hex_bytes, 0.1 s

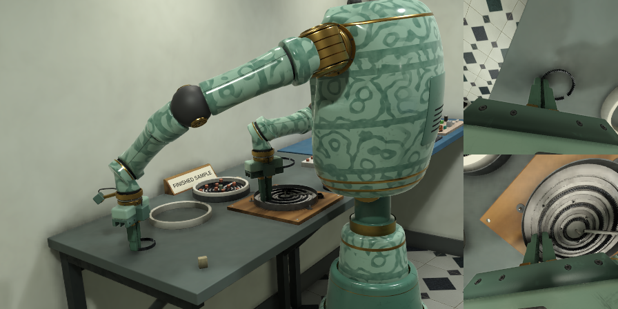R 71 512 1529, 1 100 -1, 92 0 39, 8. L -293 535 1267, -1 100 1, 38 0 93, 3. Base. Camera 551, -2 23 97, 100 7 0

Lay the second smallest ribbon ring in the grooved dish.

82280F75A800800800EAD7EE81675A800800800F73800800800
